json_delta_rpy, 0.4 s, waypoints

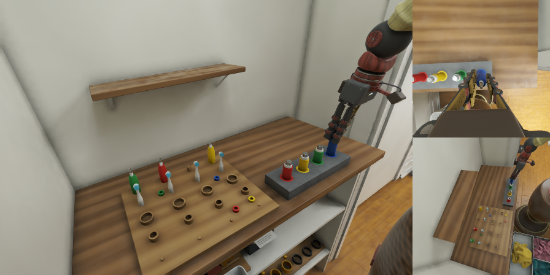R 397 -153 113, 20 -4 -98, -19 -98 0, 24. Base. Camera 220 510 432, 70 -54 -47, -64 -76 -7

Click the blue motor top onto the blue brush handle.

{"arm": {"position": {"x": -0.2, "y": 0.6, "z": -7.5}, "rotation": {"roll": 0.2, "pitch": -0.4, "yaw": 0.0}, "grip": 0.32}, "base": {"forward": 0.0, "left": 0.1, "turn_left": 0.0}}
